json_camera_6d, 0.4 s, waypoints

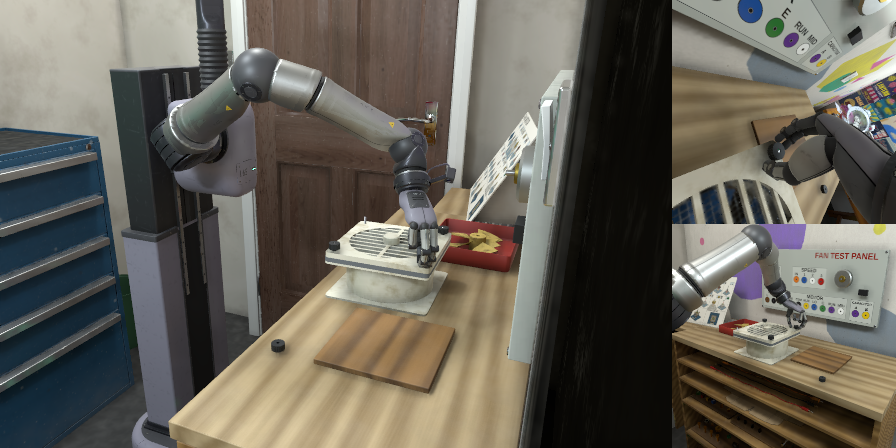R 153 57 919, -1 94 33, 10 33 -94, 27, tips 14 20 104, 20 60 105, 5 59 105, -8 34 52. Base. Camera 463, 0 -94 -33
{"arm": {"position": [0.153, 0.057, 0.919], "rotation": [0.995, -0.026, 0.101, 0.104, 0.326, -0.940], "gripper": 0.027, "thumb": [0.014, 0.020, 0.104], "index": [0.020, 0.060, 0.105], "middle": [0.005, 0.059, 0.105], "ring": [-0.008, 0.034, 0.052]}, "base": [0.000, 0.000, 0.000]}

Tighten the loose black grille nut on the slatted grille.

{"arm": {"position": [0.152, 0.057, 0.921], "rotation": [0.475, -0.285, 0.833, 0.880, 0.167, -0.444], "gripper": 0.027, "thumb": [0.013, 0.020, 0.104], "index": [0.020, 0.059, 0.105], "middle": [0.005, 0.059, 0.105], "ring": [-0.008, 0.033, 0.055]}, "base": [0.000, 0.000, 0.000]}
